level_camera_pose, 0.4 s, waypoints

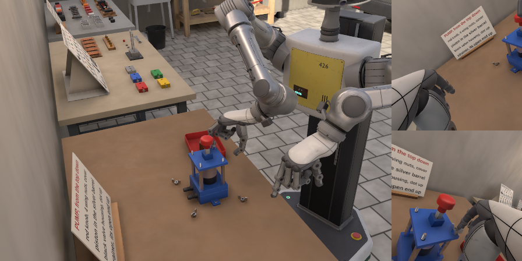R 55 645 991, -28 96 -3, -88 -24 41, 42, tips 13 11 130, 16 91 131, 7 47 80, -11 44 71. L 216 603 740, 0 100 0, 93 0 36, 72, tips 9 9 133, 17 -112 134, 6 -48 86, -11 -44 71. Camera 785, -2 51 86, 100 5 0
R514661498472596497412476541042t500500500i500500500m500500500r500500500 L554651435500600500593500536072t500500500i500500500m500500500r500500500

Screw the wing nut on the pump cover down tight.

R514661498473596498412476540041t500501500i500497500 L553651435500600500594500534067t501495501i499504501m500500495
